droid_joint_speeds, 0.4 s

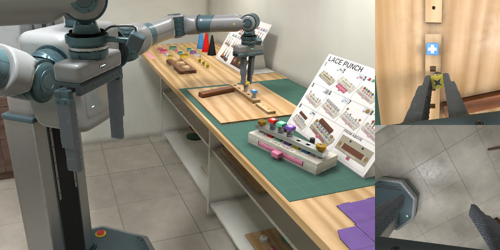R joints -2 116 20 119 -59 92 -145, 400 -449 1073, 0 0 -100, 0 -100 0, 128. L joints 84 92 -79 95 -90 95 -39, 430 680 885, 0 0 -100, -68 -74 0, 23. Torso joints 593. Base. Camera 774 -987 1382, -32 86 -39, 94 35 0

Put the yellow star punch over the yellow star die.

[-0.01, 0.00, 0.00, 0.00, 0.00, 0.00, 0.00, 0.00, 0.10, -0.27, 0.20, 0.16, 0.06, 0.29, 0.50, 1.00, 0.000, 0.000, 0.000, 0.000]
